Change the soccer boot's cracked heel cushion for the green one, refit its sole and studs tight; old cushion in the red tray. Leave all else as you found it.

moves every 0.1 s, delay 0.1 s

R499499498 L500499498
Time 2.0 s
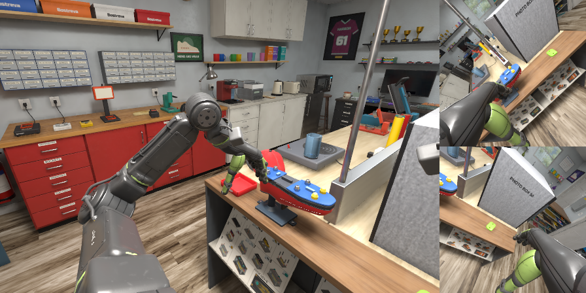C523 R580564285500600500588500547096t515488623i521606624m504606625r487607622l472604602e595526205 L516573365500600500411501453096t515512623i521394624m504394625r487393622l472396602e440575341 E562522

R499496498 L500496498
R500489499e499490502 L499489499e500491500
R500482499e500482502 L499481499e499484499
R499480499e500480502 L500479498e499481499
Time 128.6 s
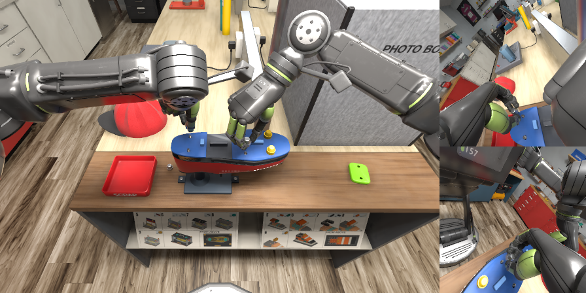C550 R515587325497600498414496449012t515534624i524561625m506559625r490543555l478542551e595558300 L481586340499600503534504406011t515467624i524441625m506441625r489458556l478458551e415547305 E500550

hold
hold
R510496503500504500500 L497497507500507500500t501486495i499505498m500506497r500499500
R521494507500508500500t500507498i499496499m500496498 L495495517500516500500t501488496i499503499m500505498
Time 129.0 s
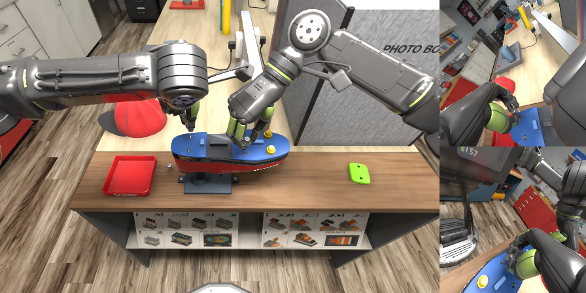C550 R515587326497600498413496450012t515534624i524562625m506559625r490543555l478542551e595557300 L481586340499600503533503406011t515467624i524441625m506441625r489458556l478458551e415545305 E500550

R535495513500514500500t500506498i499497499 L492497529500528499500t500491497m500504498
R547498518500519500500t500505499m500497499r500500501 L490502536500538499500t500493498i499503499
R554499521500522500500t500505499m500498500r500500502l500500501 L487516530501544499500t499494498m500504498e467515480
R554501521500523499500t500504499i500498500l501499502 L487532519501546499500e470521480
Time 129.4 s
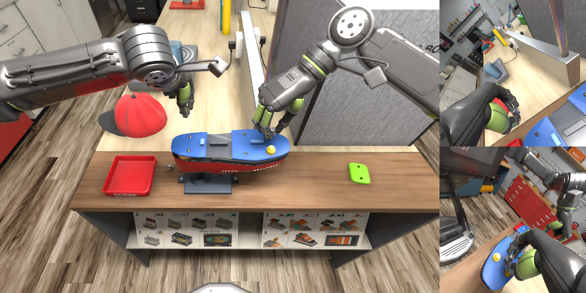C550 R529585331496600499406496467012t515533624i523562625m506559625r490543556l478542551e605557293 L478585352500600502496502400012t516466624i524439625m506440625r490457556l478458551e405547300 E500550

R545512517500525499500r500499502 L488541508501543499500t499494499m500503499l501500501e476523482
R535523514500526500500r500499502l501499502 L489544501501539498500t500495499i499502500r500500501l501501501e485521487
R527532510500525500500 L489545498500537499500e491520491
R519537507501524500500r500500501 L489543498500535499500r500501501l500501501
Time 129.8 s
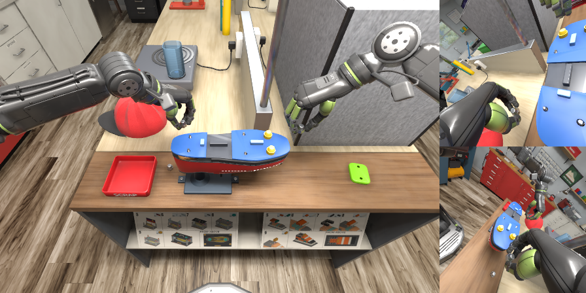C550 R551593340496600500400496509013t515533624i524562625m506560626r490542559l479540553e616558282 L472604357502600502432503426013t515467624i524439625m506440626r490457557l478459551e395556293 E500550

R514541504501524499500r500500501l500500501e513508479 L490542498500534499500i500502499l500500501
R513544505500526500500e511506481 L491542499501535499500
R515548505500528500500 L490545499501535499500r500500501l501500501
R516551505501529500500m500497498 L493540498501528499500
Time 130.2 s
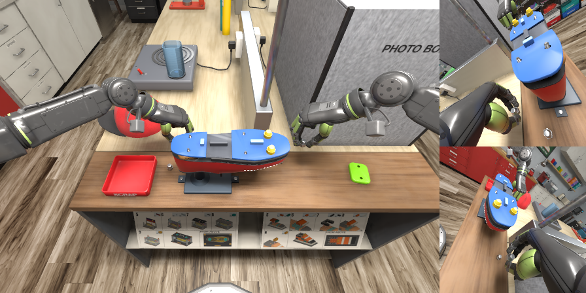C550 R557611343497600501411497546013t515533624i524562625m506560626r490542560l479540554e622562272 L468623357503600500405503470013t515467624i524439625m506440626r490458558l478459552e396566293 E500550

R515551505501528500500t501505498 L496529498501516499500
R511544503501522500500r500500499l500500499 L498520498501507500500
R506532501501512500500t501505499 L499514499
R501521500500505499500 L500508499
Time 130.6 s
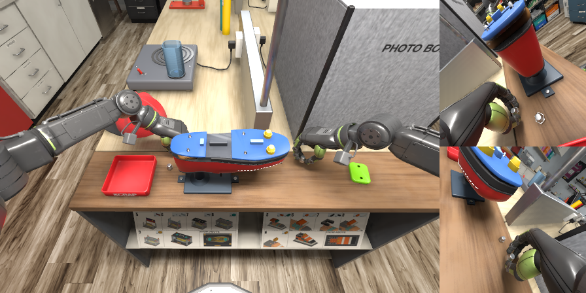C550 R563632346497600503433496574013t515533624i524562625m506559625r490542559l478540554e624567267 L466635357504600500401504491013t515467624i524439625m506440626r490458559l479459553e402575294 E500550

R500515500500502499500t500504499m500498499
R500508500m500499500
R499503499r500500501l501500501
R499500499
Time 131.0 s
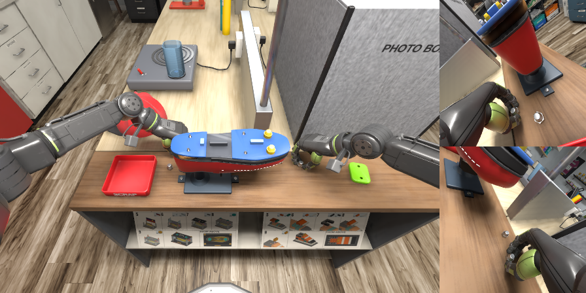C550 R564638346498600503435497576013t515533624i524562625m506560626r490542559l478540554e623570267 L467637357504600501401504491013t515467624i524439625m506440626r490458559l479459553e403576294 E500550

Rm500498499
Rt501504499
Rt501505499m500497499
Ri499497499r499500499l500500499
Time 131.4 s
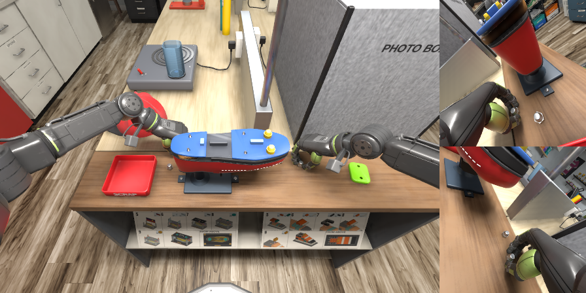C550 R564638346498600503435497576013t515533624i524562625m506560625r490542560l479540554e623570268 L467637357504600501401504491013t515467624i524439625m506440626r490458559l479459553e403576295 E500550

hold
Lm500502499
Lt500498500i500501500m500501500
R499502499 L499499499t500501500i500499500m500499500
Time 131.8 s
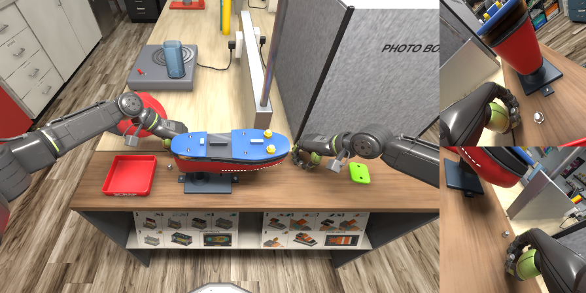C550 R564638346498600503435497576013t515533624i524561625m506559626r490542559l478540554e623570268 L467637357504600501401504491013t515467624i524439625m506439626r490458559l479459553e403576295 E500550

Lt500503500i500498500m500498500
L499498500t500505500i500496500m500496500
L499497500t500507500i500493500m500493500r500500502l500500502
L500496499i500496500l500500503
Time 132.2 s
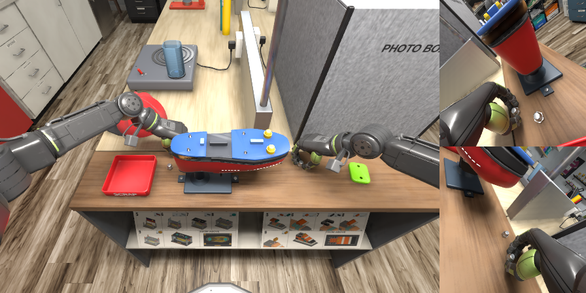C550 R564638346498600503435497576013t515533624i523561625m506559626r490542559l478540554e623570268 L467636357504600500401504491020t515471624i524436625m506436626r490458559l479459553e403576295 E500550

L500489499t500503500m500497499l500500503
L499478500r500500502
L499472500l500500502e495485502
L500473499r500500502
